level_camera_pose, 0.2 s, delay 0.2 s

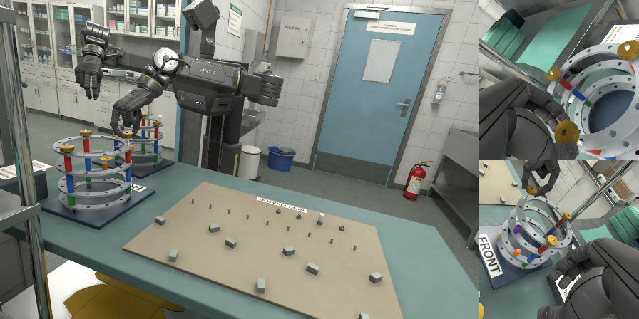R -439 141 859, 0 100 0, 19 0 -98, 30, tips 13 18 105, 20 61 105, 5 61 105, -8 34 55, -18 33 50. L -263 196 670, 0 100 -1, 65 1 76, 20, tips 13 -23 104, 20 -56 105, 5 -55 105, -9 -36 47, -18 -35 43. Base. Camera 400, 4 33 94, 99 -13 0
R390535465500600500519500402030t500500500i500500500m500500500r500500500l500500500 L434549418500600499565501576020t500500500i500500500m500500500r500500500l500500500 B500500500

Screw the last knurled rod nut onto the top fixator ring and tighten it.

Rr500500499 L435550417500600497565502576004t501493498i499506498m500501500
